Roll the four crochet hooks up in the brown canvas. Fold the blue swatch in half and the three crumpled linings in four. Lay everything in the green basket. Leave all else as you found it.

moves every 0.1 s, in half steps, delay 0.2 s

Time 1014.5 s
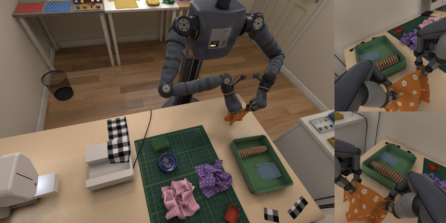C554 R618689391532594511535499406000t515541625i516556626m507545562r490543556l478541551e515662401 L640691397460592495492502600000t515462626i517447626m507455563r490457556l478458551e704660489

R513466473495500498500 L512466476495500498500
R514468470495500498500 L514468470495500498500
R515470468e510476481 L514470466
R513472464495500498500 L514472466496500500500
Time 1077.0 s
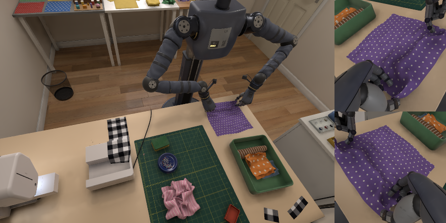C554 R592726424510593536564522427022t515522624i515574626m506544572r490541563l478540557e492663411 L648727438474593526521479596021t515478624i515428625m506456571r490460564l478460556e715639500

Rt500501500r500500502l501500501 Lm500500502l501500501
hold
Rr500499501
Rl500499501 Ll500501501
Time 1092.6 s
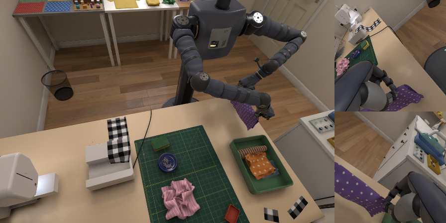C554 R651692384500600500597500525000t516540623i517554624m507545563r489543556l478542551e551633389 L638692436500600499597500526000t516460623i519446624m507455563r490457556l478458551e718628493

hold
hold
hold
hold
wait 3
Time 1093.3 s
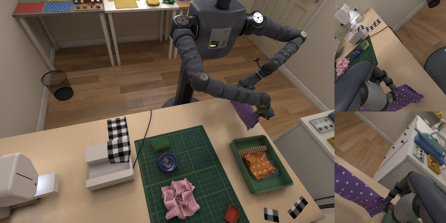C554 R651692384500600500597500525000t516540623i517554624m507545563r489543556l478542551e551633389 L638692436500600499597500526000t516460623i519446624m507455563r490457556l478458551e718628493

hold
hold
hold
hold
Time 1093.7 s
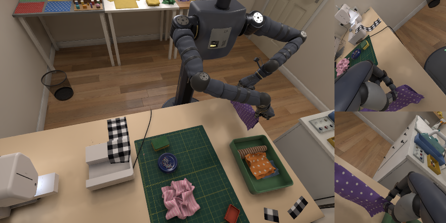C554 R651692384500600500597500525000t516540623i517554624m507545563r489543556l478542551e551633389 L638692436500600499597500526000t516460623i519446624m507455563r490457556l478458551e718628493

hold
hold
hold
hold
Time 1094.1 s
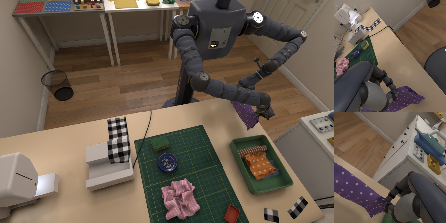C554 R651692384500600500597500525000t516540623i517554624m507545563r489543556l478542551e551633389 L638692436500600499597500526000t516459623i519446624m507455563r490457556l478458551e718628493

hold
hold
hold
hold
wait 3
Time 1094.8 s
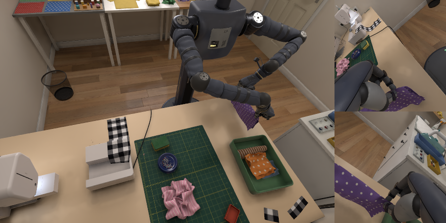C554 R651692384500600500597500525000t516540623i517554624m507545563r489543556l478542551e551633389 L638692436500600499597500526000t516459623i519447624m507455563r490457556l478458551e718628493

hold
hold
hold
R498504501 L497504499
R496508500 L495506498
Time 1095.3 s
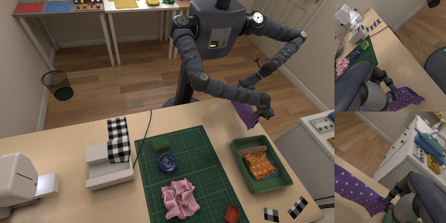C554 R651692384500600500597500525000t516540623i517554624m507545563r489543556l478542551e551633389 L638692436500600499597500526000t516459623i519447624m507455563r490457556l478458551e718628493

R495510498e493498499 L495510498
R492510497 L495510498
R492510497 L493512499
R490514498 L490512498
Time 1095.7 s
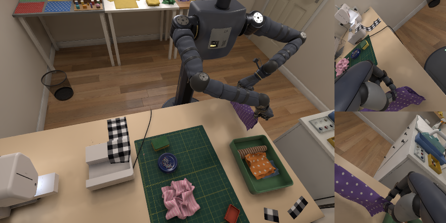C554 R650694384500600500597500525000t516540623i517554624m507545563r489543556l478542551e551633389 L637694435500600499597500526000t515459623i519447624m507455563r490457556l478458551e718630492

R489514497 L489514497
R488514495 L489516497
R487516496 L487516498
R485518497 L485516497
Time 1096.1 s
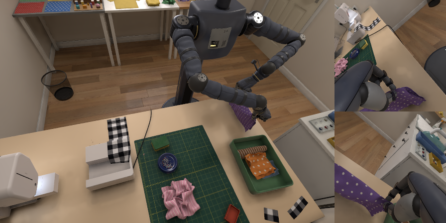C554 R648697383500600500597500525000t516540623i517554624m507545563r489543556l478542551e549635389 L635697435500600499597500526000t515459623i519447624m507455563r490457556l478458551e717632489

R485520497 L482518496
R482520496 L481520494
R479520495 L481522494e492514477
R479520495 L479522495
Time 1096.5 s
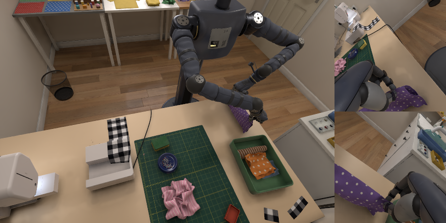C554 R645701382500600500597500525000t516540623i517554624m507545563r489543556l478542551e546638389 L631701434500600499597500526000t515459623i519447624m507455563r490457556l478458551e715636486

R478522493 L477522494
R477524494 L477522494
R477524494 L477522494
R474524493 L477524494
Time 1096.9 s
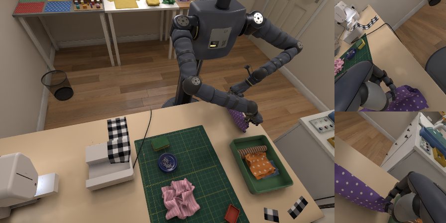C554 R640706381500600500597500525000t516540623i517554624m507545563r489543556l478542551e542640389 L626706433500600499597500526000t515459623i519447624m507455563r490457556l478458551e713640481

R474522493 L477524494
R477522494e482506500 L477522494
R477522494e484504499 L476522492
R477522494 L476524492
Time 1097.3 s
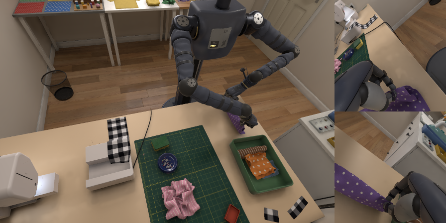C554 R635711380500600500597500525000t516540623i517554624m507545563r489543556l478542551e538643389 L621711431500600499597500526000t515459623i519447624m507455563r490457556l478458551e710645477

R474524493 L475522495
R474524493 L475522495
R475522495 L474522493
R475520495 L474522493
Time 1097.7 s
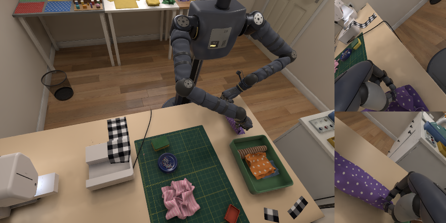C554 R629716378500600500597500525000t516540623i517554624m507545563r489543556l478542551e534645390 L616716430500600499597500526000t515459623i519447624m507455563r490457556l478458551e707650473

R476520492 L477520494
R477518491 L477518494
R477518494 L478518493
R477518494 L477518494
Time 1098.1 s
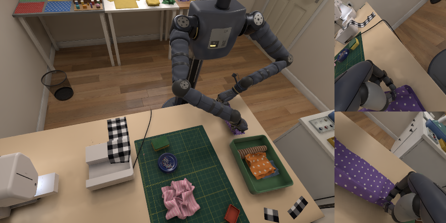C554 R624720377500600500597500525000t516540623i517554624m507545563r489543556l478542551e530647390 L611720429500600499597500526000t515459622i519447624m507455563r490457556l478458551e703655469

R477518494 L477518494
R477516494 L477516494
R479514495 L481514494
R482512496 L481512494
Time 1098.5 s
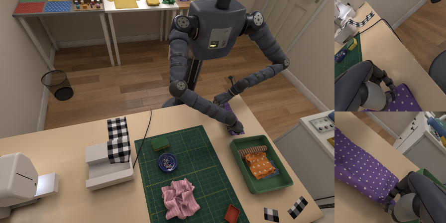C554 R619724376500600500597500525000t516540623i517554624m507545563r489543556l478542551e526649391 L606724427500600499597500526000t514459622i519447624m507455563r490457556l478458551e698659467

R482510496 L482510496
R482510496 L484508495
R485508497 L487506496
R487506498 L487506496
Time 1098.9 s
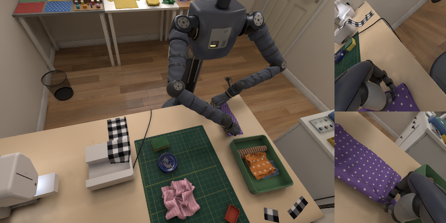C554 R615727375500600500597500525000t516540623i517554624m507545563r489543556l478542551e524651392 L602727426500600499597500526000t514459622i519447624m507455563r490457556l478458551e695661465

R489504497 L487504498
R489504497 L490502498
L495502498
hold
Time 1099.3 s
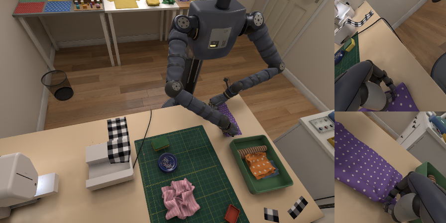C554 R613728374500600500597500525000t516540623i517554624m507545563r489543556l478542551e522651393 L599728426500600499597500526000t514459622i519447624m507455563r490457556l478458551e693663463

hold
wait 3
Rt501511496i501490496m500500502r500499501l500500501 Lt502491496i499509496m500501502r500500501l500500501
Rt500495500i499504500m500497504r500498504 Lt501506500i498494500m500502506r501503503
Rt499482501i498517501m500499507r500499506l501497505 Lt501519502i496482502m499500508r500502505l501503506
